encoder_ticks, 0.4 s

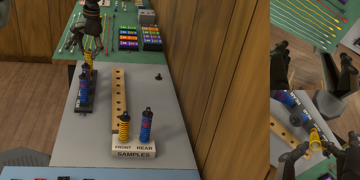R joints 113 37 -114 132 -68 10 61, 375 -139 967, -6 4 -100, -53 84 7, 25, tips 0 -22 145, 23 87 141, 0 21 147, -23 87 140. L joints 140 49 -130 122 -74 26 -114, 445 276 1079, 0 0 -100, 0 -100 0, 126, tips 0 76 145, 23 -74 147, 0 -74 147, -23 -74 147. Torso joints 749. Base. Camera 52 -1052 1451, 43 72 -55, 88 -46 8
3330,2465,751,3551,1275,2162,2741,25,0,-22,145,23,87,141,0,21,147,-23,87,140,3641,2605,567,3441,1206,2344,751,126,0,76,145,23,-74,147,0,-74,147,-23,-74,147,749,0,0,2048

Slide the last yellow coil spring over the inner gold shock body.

3283,2454,730,3535,1290,2109,2729,11,0,-17,144,23,87,141,0,13,145,-23,87,140,3641,2605,567,3442,1206,2344,751,126,0,76,145,23,-74,147,0,-74,147,-23,-74,147,749,0,0,2048
